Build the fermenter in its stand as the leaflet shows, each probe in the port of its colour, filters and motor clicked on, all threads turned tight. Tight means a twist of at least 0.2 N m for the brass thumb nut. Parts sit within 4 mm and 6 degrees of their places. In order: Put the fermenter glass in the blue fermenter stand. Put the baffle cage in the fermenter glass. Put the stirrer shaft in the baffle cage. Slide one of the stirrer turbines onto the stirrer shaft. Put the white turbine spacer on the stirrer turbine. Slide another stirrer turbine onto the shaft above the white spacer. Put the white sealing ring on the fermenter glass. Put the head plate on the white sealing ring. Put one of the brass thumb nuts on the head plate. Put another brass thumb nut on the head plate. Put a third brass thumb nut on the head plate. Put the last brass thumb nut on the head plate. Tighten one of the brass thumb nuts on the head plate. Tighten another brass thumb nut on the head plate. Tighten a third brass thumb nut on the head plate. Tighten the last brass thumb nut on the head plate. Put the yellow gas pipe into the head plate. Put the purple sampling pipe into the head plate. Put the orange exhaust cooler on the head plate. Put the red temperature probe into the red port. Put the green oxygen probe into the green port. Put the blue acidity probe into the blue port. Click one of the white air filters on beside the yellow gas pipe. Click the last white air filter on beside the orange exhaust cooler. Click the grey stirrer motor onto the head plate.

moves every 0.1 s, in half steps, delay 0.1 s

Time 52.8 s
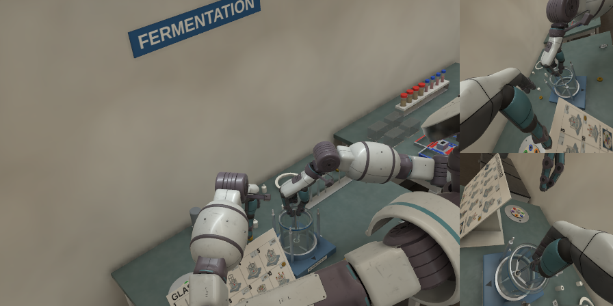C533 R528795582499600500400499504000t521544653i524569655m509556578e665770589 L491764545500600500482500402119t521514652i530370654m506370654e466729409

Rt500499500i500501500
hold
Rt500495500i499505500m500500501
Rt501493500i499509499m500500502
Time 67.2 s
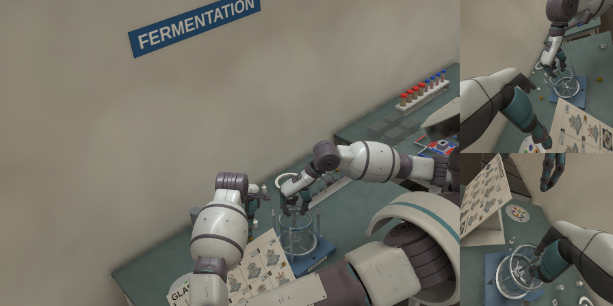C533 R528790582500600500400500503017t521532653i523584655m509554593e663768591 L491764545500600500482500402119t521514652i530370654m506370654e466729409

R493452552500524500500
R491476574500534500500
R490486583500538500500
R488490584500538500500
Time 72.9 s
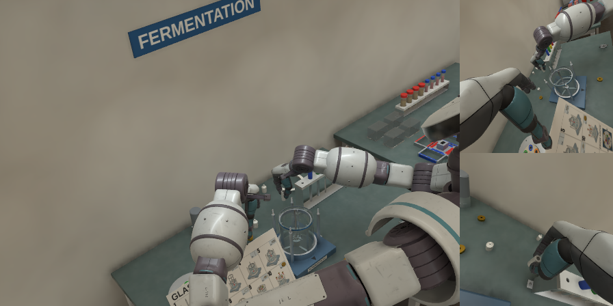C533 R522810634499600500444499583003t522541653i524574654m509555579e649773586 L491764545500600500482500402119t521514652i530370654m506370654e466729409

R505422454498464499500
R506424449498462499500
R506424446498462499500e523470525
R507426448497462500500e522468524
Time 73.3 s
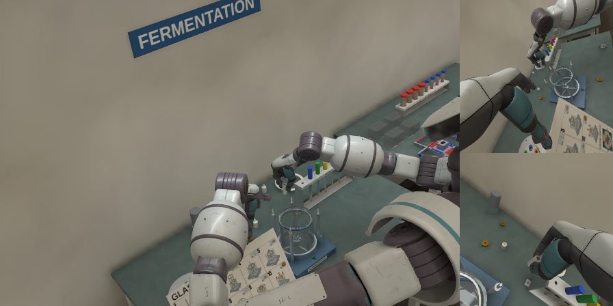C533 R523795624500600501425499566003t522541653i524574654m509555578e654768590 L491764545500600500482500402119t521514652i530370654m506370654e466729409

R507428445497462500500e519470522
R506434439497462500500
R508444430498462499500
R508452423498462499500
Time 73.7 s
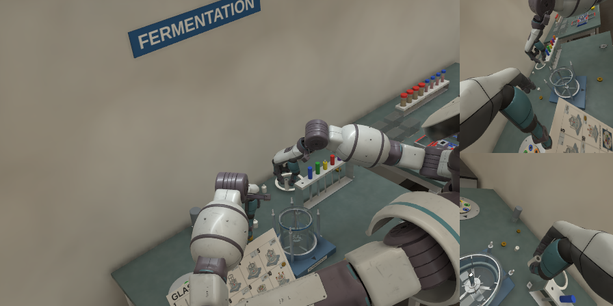C533 R525781611500600500410499544003t522541653i524574654m509555578e658763594 L491765545500600500482500402119t521514652i530370654m506370654e466729409

R509462419497462500500
R512474416497462500500
R510482414498464499500
R509488416498466499500
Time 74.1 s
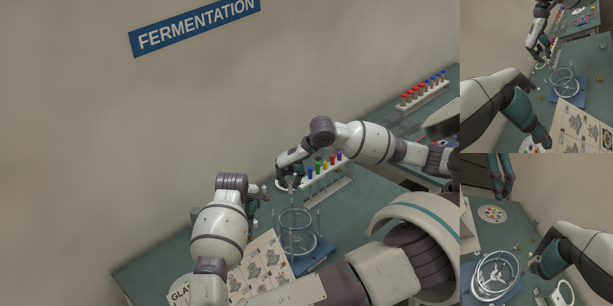C533 R527775595499600501402499519003t522541653i524574654m509555578e659762595 L491765545500600500482500402119t521514652i530370654m506370654e466729409

R508504428497472500500
R505520444497480500500
R503528470498488499500
R500524487
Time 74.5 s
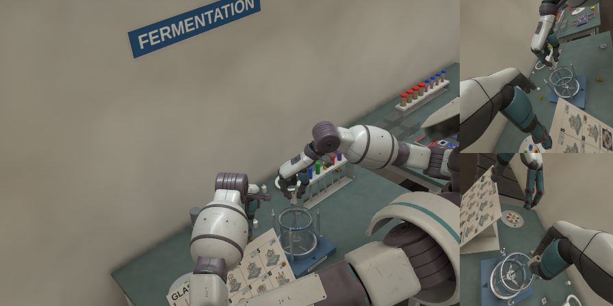C533 R528777583500600500400500504003t522541653i524574654m509555578e660764594 L491765545500600500482500402119t521514652i530370654m506370654e466729409

R500518497
hold
hold
hold
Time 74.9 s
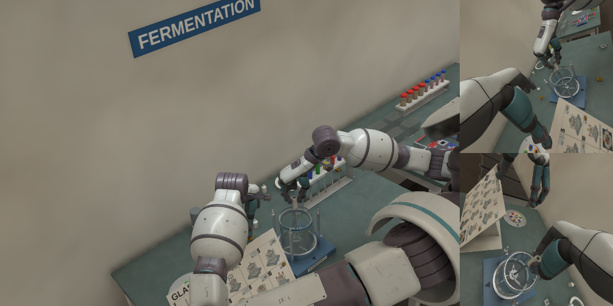C533 R528780583500600500400500504003t522541653i524574654m509555578e661765593 L491764545500600500482500402119t521514652i530370654m506370654e466729409

R500502500
R500506500499500502500
R498508499
R498510499499500502500
R498508499
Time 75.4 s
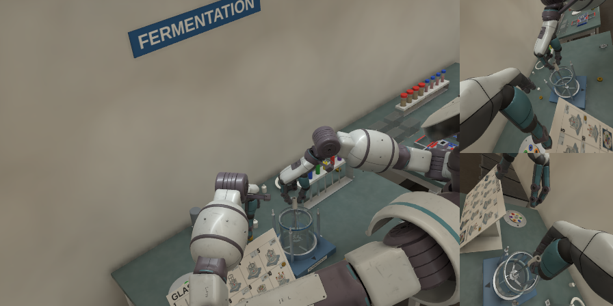C533 R528781582499600499400499504003t522541653i524574654m509555578e661766592 L491765545500600500482500402119t522514652i530370654m506370654e466729409

R500510500
R500510500
R500510500
R500510500
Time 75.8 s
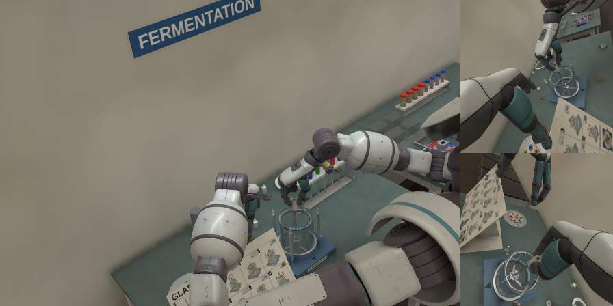C533 R528783582499600499400499504003t522541653i524574654m509555578e662767592 L491764545500600500482500402119t521514652i530370654m506370654e466729409

R500510500
R500508500
R500504500
hold
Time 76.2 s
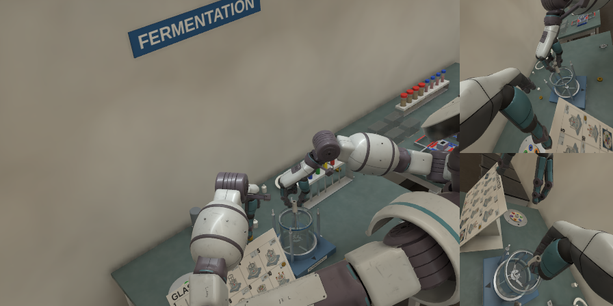C533 R528784582499600499400499504003t522541653i524574654m509555578e662767591 L491764545500600500482500402119t521514652i530370654m506370654e466729409

hold
R500518500502500501500
R500538500
R501558498
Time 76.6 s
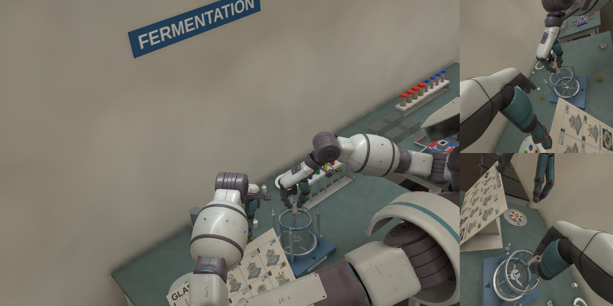C533 R528788582498600499400498504003t522541653i524574654m509555578e663769590 L491765545500600500482500402119t521514652i530370654m506370654e466729409

R502564501
R502568501
R500564500e513516487
R500552500
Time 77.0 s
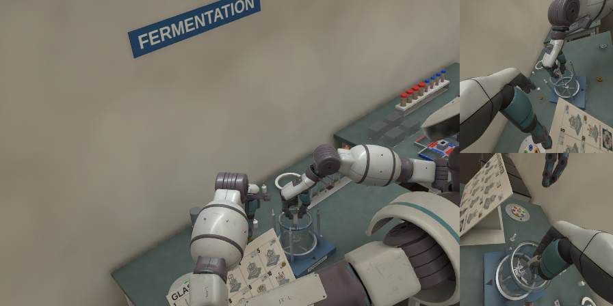C533 R528801582498600499400498504003t522541653i524574654m509555578e666773587 L491764545500600500482500402119t522514652i530370654m506370654e466729409

R500540500
R500528500
R500522500
hold
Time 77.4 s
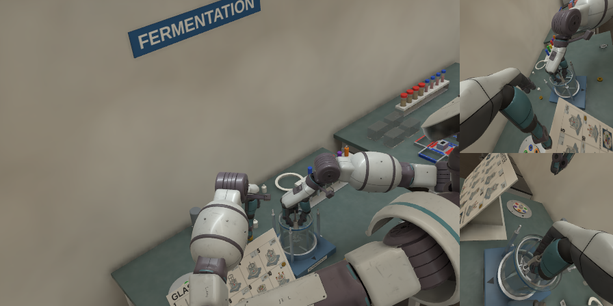C533 R528808582498600499400498504003t522541653i524574654m509555578e667775585 L491764545500600500482500402119t521514652i530370654m506370654e466729409

hold
R500500500
hold
hold
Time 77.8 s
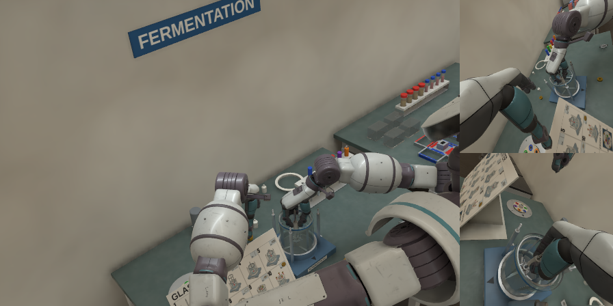C533 R528809582498600500400498504003t522541653i524574654m509555578e667775585 L491764545500600500482500402119t521514652i530370654m506370654e466729409

Rt500507498i501493498
Rt500502500i500498500
Rt500499500i500501500
hold
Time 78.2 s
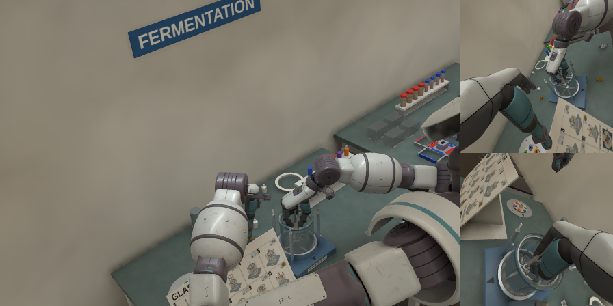C533 R528809582498600500400498504005t522540653i524575655m509555578e667775585 L491764545500600500482500402119t521514652i530370654m506370654e466729409

Rt500499500
Ri500501500
Rt500497500i499503500
Rt500495500i499505500
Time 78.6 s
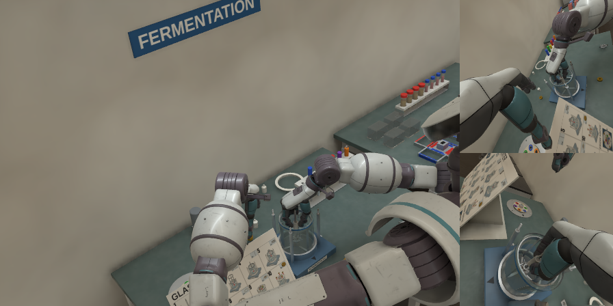C533 R528809582498600500400498504008t521538653i524577655m509555578e667775585 L491764545500600500482500402119t521514652i530370654m506370654e466729409

Rt500497500m500500502
Rt500498500m500499506
Ri500502500m500500507
Rm500499509
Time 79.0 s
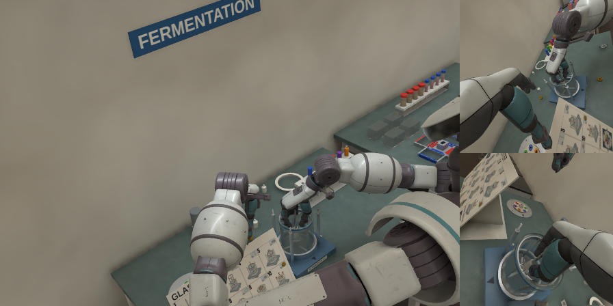C533 R528809582498600500400498504013t521535653i523581655m509555584e667775585 L491764545500600500482500402119t521514652i530370654m506370654e466729409

hold
Rm499500506
hold
Rm500500503
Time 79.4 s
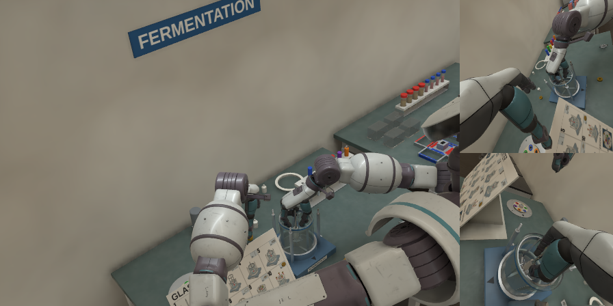C533 R528809582498600500400498504013t521535653i523582655m508554592e667775585 L491764545500600500482500402119t521514652i530370654m506370654e466729409

hold
R500492500
R500472500
R500448500
R500426500
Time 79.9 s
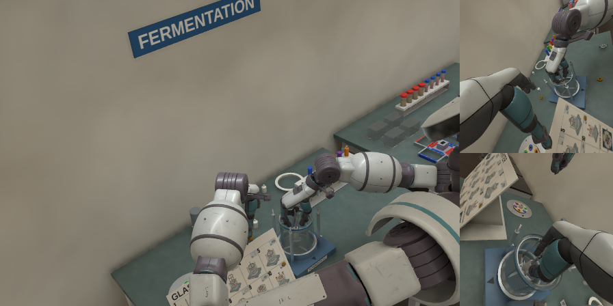C533 R528805582498600500400498504013t521535653i523582655m509554593e667773587 L491764545500600500482500402119t521514652i530370654m506370654e466729409

R501412498t500496500i499503500
R506404502t500493500i499506500
R525414504t500490500i499509500
R563444513t500489500i499511500
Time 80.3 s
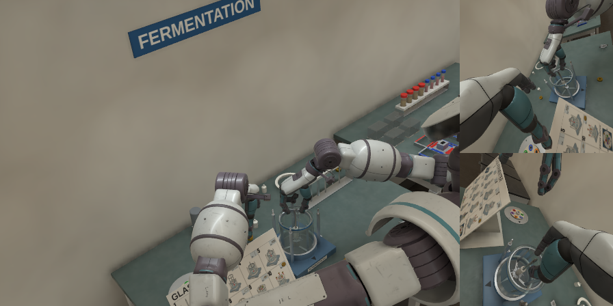C533 R529787582498600500400498504020t521530653i522586655m509554593e665767591 L491764545500600500482500402119t522514652i530370654m506370654e466729409

R597474519
R613490524t500495500
R614496522
R613500521
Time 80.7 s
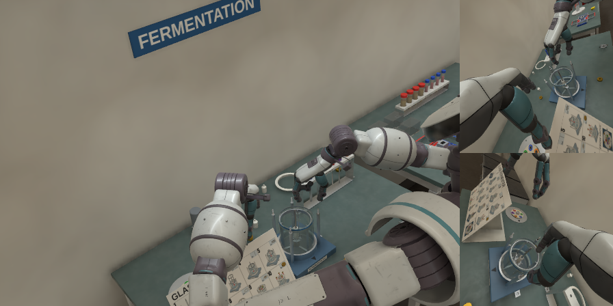C533 R548781586498600500400498504034t521520653i522596655m509554593e686762592 L491764546500600500482500402119t521514652i530370654m506370654e466729409

R611504522500500497500
R611510522
R611516522
R611524522498498499500
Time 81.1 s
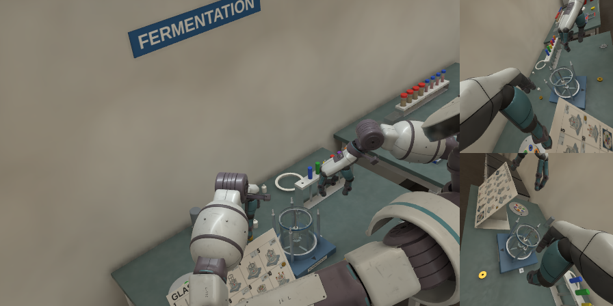C533 R571783591498600500400498504035t521520653i522596655m509554593e712754588 L491765545500600500482500402119t521514652i530370654m506370654e466729409

R609528523
R607536521e610418468
R603542521500500497500e602410469
R600550521
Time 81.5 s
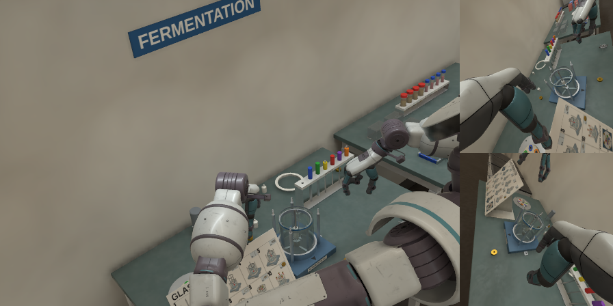C533 R593789595498600500400498503035t521520653i522596655m509554593e735737582 L491764545500600500482500402119t521514652i530370654m506370654e466729409

R598554520
R598558520
R597558519
R594560519501498498500
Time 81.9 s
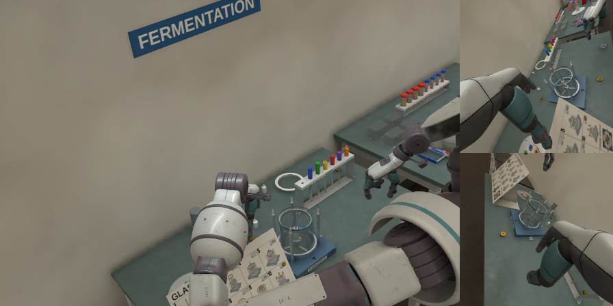C533 R613800599499600500400499503035t521520653i522596655m509554593e749718576 L491764545500600500482500402119t521514652i530370654m506370654e466729409

R591564519
R585570517
R572576515
R548576509
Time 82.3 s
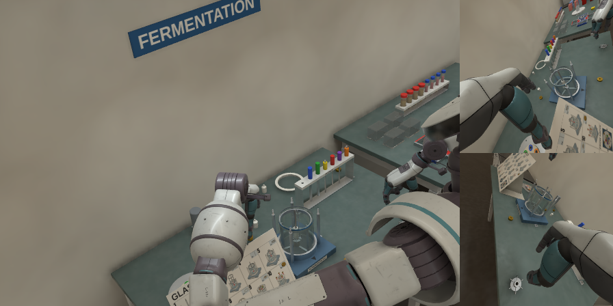C533 R632813603500600500400500502035t521520653i522596655m509554593e753706573 L491764545500600500482500402119t521514652i530370654m506370654e466729409

R525568504
R509550502
R503530502
R500514500
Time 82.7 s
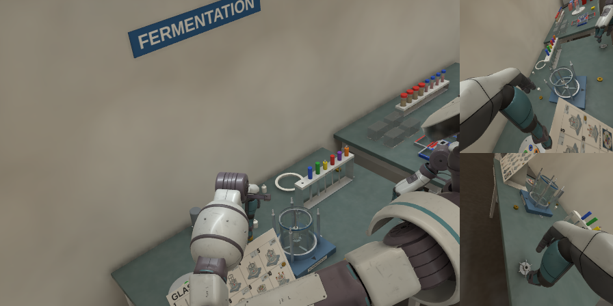C533 R637826604500600500400500502035t521520653i522596655m509554593e753712573 L491764546500600500482500402119t521514652i530370654m506370654e466729409

hold
hold
R502512501498506499500
R502528501498512499500
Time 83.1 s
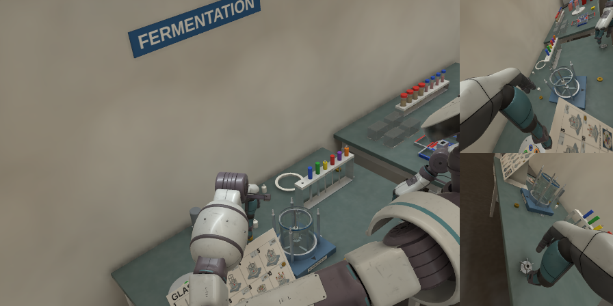C533 R637827604500600500400500502035t521520653i522596655m509554593e753713573 L491764545500600500482500402119t521514652i530370654m506370654e466729409

R502540501500512500500
R500542500500510500500
R500540500
R500538500t500503500i500498500
